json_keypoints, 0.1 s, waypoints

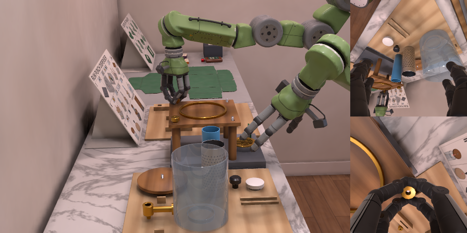R 652 -249 173, 0 0 -100, 71 -70 0, 0, tips 19 -4 146, 18 2 144, -18 3 145, -18 -3 146. L 513 273 242, 33 -47 -82, 82 57 0, 126, tips 18 74 146, 18 -74 147, -18 -74 147, -18 74 146. Base. Camera 904 1312 697, -15 -93 -35, -98 17 -4
{"right": {"points": [651.8, -248.7, 292.5, 644.5, -241.5, 172.6, 658.7, -255.5, 172.5], "thumb": [19.2, -3.8, 146.4], "index": [18.4, 2.4, 144.5], "middle": [-18.4, 3.1, 144.6], "ring": [-18.4, -3.0, 145.7]}, "left": {"points": [473.7, 328.9, 340.3, 572.9, 314.1, 242.0, 452.7, 231.0, 241.8], "thumb": [18.3, 74.0, 146.2], "index": [18.4, -74.1, 146.8], "middle": [-18.4, -74.0, 146.8], "ring": [-18.4, 73.7, 146.5]}, "base": [0.0, 0.0, 0.000]}

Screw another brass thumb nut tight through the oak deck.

{"right": {"points": [652.5, -248.5, 293.9, 651.8, -238.2, 174.0, 653.1, -258.1, 173.9], "thumb": [18.1, 22.5, 129.1], "index": [18.4, -30.5, 120.9], "middle": [-18.4, -30.7, 120.7], "ring": [-18.4, 32.2, 119.6]}, "left": {"points": [473.2, 328.9, 340.4, 572.3, 314.5, 241.9, 452.3, 231.0, 241.8], "thumb": [18.3, 73.1, 146.7], "index": [18.4, -74.0, 147.0], "middle": [-18.4, -73.9, 146.9], "ring": [-18.4, 73.8, 146.5]}, "base": [0.0, -0.5, 0.000]}
